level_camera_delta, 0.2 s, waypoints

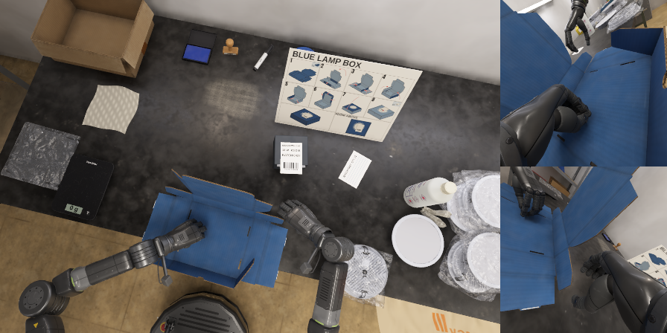R 133 1042 63, -19 97 18, -68 -26 69, 50, tips 15 14 124, 21 79 125, 4 79 125, -13 80 122, -27 81 109. L -173 1097 6, 21 97 11, -87 24 -44, 0, tips 13 -48 122, 22 -51 126, 4 -50 124, -13 -51 121, -28 -52 109. Base. Camera 1113, 0 97 23, 100 0 0

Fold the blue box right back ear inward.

R494536504501500499501t500500500m500500500l500500500 L498510499499500502501t503487494i498512495m501506498r500500500 B500500500
